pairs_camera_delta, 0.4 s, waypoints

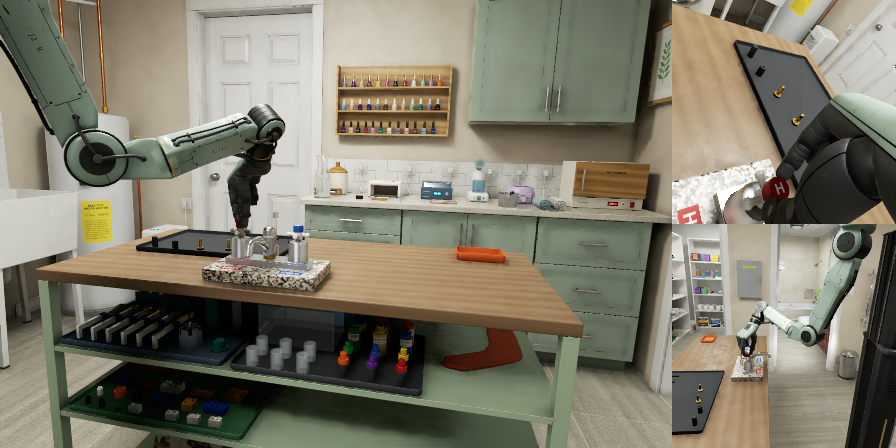R -239 -13 1093, -2 98 17, -49 -16 86, 11, tips 19 35 149, 21 78 150, 8 54 76, -13 52 68. Base. Camera 1143, 2 -99 -17

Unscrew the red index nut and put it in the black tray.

position x=-1 y=+0 z=+0 rotation rx=-1.2 ry=+37.6 rz=+6.5 grip=+4 thumb thumb_x=+1 thumb_y=-3 thumb_z=+0 index index_x=+0 index_y=+3 index_z=+0 middle middle_x=+0 middle_y=+0 middle_z=+0 ring ring_x=+0 ring_y=+0 ring_z=+0
